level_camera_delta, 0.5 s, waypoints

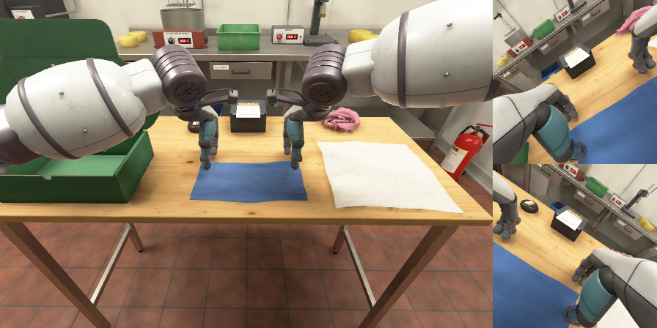R 125 373 531, -1 99 -14, 1 14 99, 56, tips 21 20 153, 30 96 155, 6 96 154. L -102 374 531, 0 99 -14, -1 -14 -99, 57, tips 21 -19 154, 30 -97 155, 6 -96 155. Base. Head 0 37. Camera 414, 0 61 80, 100 0 0

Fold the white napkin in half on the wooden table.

R505447495512501499499t500500500i500501500m500500500 L500448495511500500500t500501499i500500500m500500500
